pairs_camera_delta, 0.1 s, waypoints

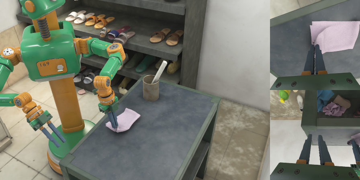R -308 215 1076, 63 77 9, 59 -55 59, 18. L -90 154 1163, 18 81 56, 67 -52 54, 2. Camera 877, -4 -79 -62

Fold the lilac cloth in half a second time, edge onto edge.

R: position x=-1 y=+1 z=+0 rotation rx=+0.3 ry=-0.3 rz=+0.2 grip=-1 | L: position x=+0 y=+1 z=+0 rotation rx=+0.2 ry=+0.0 rz=-0.1 grip=-2
